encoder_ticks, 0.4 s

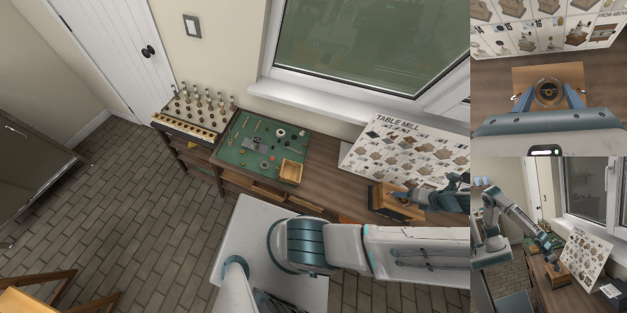R joints 78 44 27 105 -4 24 -53, 404 -433 100, 34 -2 -94, -5 -100 0, 61. Torso joints 540. Base. Camera -15 174 755, 47 18 -87, 35 -94 0
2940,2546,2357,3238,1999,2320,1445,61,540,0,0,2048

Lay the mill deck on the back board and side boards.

2941,2548,2357,3239,1999,2317,1444,71,540,0,0,2048
